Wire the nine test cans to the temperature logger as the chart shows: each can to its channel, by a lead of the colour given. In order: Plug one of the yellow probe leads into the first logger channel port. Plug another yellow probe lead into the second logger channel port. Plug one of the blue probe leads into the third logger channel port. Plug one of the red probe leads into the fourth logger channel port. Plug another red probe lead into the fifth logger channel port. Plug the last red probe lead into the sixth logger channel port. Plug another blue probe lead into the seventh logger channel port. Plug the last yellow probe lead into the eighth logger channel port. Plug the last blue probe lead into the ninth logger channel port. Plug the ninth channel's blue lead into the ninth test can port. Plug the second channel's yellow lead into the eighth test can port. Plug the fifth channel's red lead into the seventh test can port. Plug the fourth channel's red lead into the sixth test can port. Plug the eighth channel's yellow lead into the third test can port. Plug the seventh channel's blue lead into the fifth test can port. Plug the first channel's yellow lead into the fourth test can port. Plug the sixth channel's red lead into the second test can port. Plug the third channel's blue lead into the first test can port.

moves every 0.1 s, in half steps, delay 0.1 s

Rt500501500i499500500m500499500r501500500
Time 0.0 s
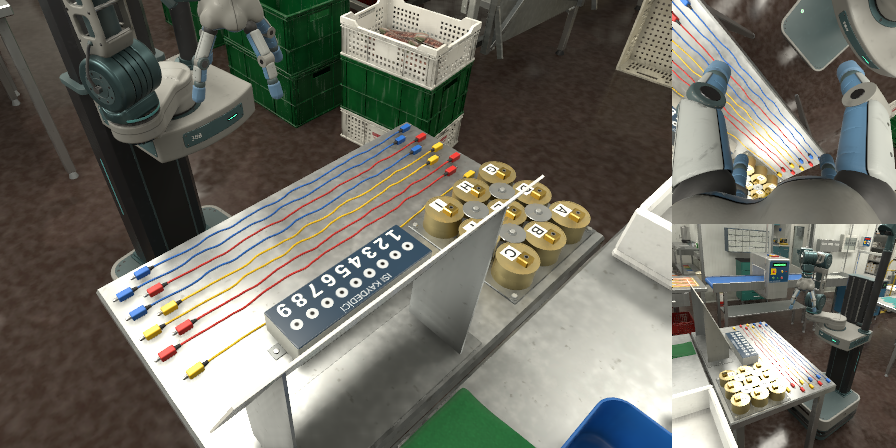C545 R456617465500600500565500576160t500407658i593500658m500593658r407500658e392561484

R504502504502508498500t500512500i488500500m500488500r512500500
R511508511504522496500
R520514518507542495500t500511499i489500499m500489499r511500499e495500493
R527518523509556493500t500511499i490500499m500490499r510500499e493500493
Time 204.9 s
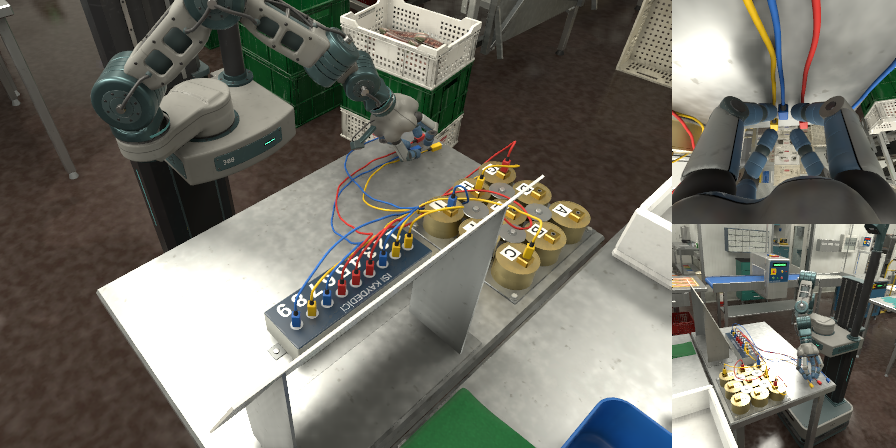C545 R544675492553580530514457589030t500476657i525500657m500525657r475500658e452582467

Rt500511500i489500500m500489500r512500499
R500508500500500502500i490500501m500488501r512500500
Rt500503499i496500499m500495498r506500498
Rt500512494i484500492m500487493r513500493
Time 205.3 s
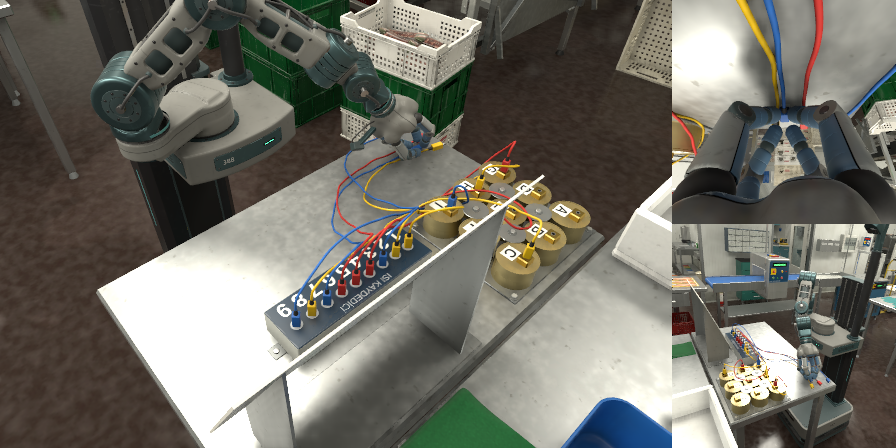C545 R544676492553580529514458589014t500481659i519500659m500514658r486500657e452582467

Rt500518491i476500487m500480488r520500488
Rt500519491i474500486m500481489r520500489
Rr517500490
R500506500
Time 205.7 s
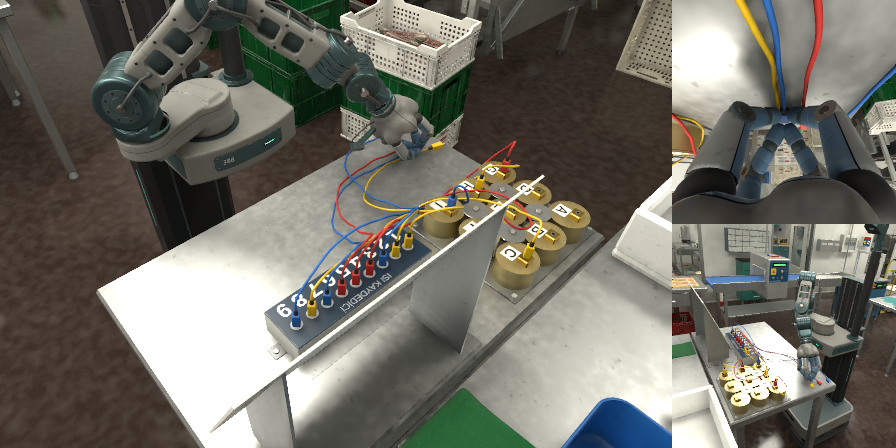C545 R544676492552580529514458589007t500483658i518500658m500510654r491500654e453582467

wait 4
R500504500
R500500500
R500492500
R500480500
R500460500t500513494i481500491m500490495r510500495
R500444500502504500500t500509496i486500494m500496498r504500498
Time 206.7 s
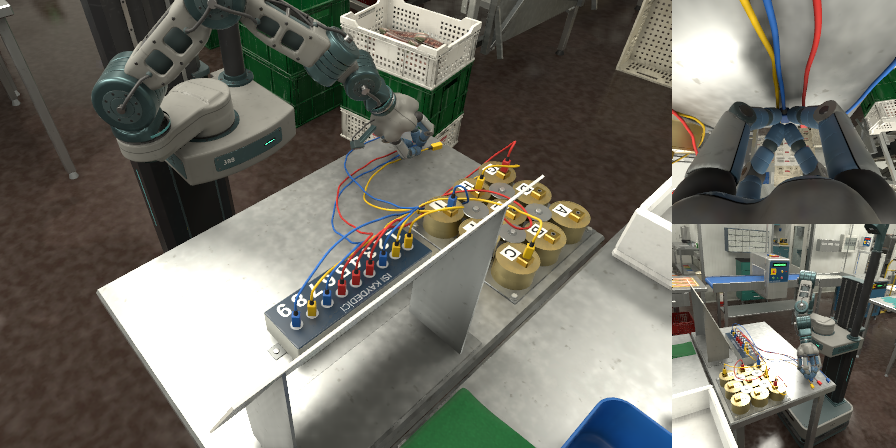C545 R544673492552580529515458589007t500483658i519500658m500510654r491500654e451580467

R502430498509520505500
R503426492519542512500
R504424486528566517500t500510496i484500493m500493497r507500497
R506426483536582520500t500511494i482500491m500491495r509500495
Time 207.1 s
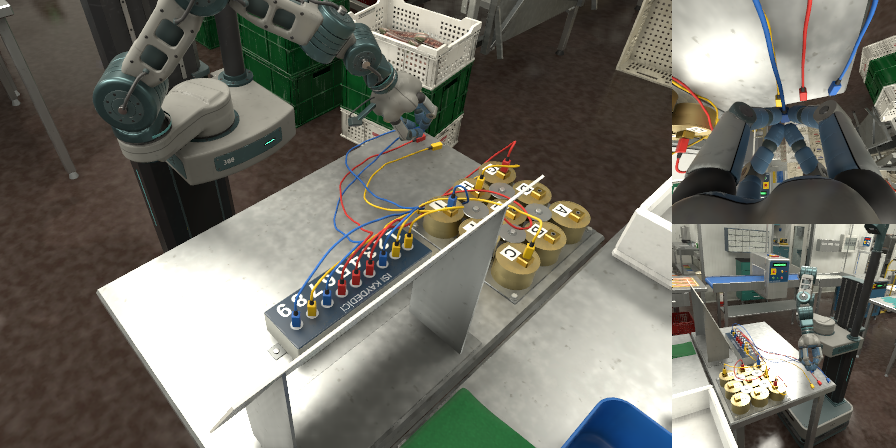C545 R545659490554580526536451580008t500483658i520500659m500511655r490500655e445574467

R507432479540590519500t500513494i479500490m500489494r511500494
R505438470542592517500t500514493i477500488m500487492r513500492
R506446464543592515500t500515492i475500486m500485491r515500491
R511452457543594511500t500516492i473500485m500483490r516500490
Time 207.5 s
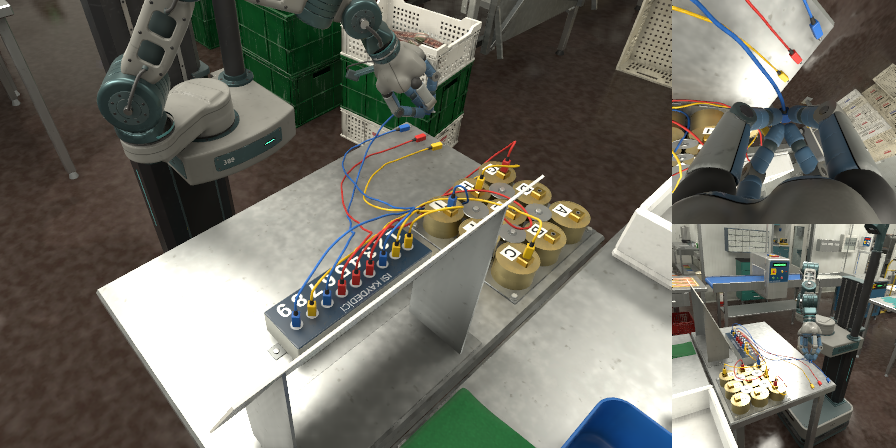C545 R546644485556582514578443524007t500484658i520500659m500510655r491500655e441570468

R514464453543594507500
R515472453544592503500m500484490r516500490
R516482451542592501500
R518488450542594499500e511510505
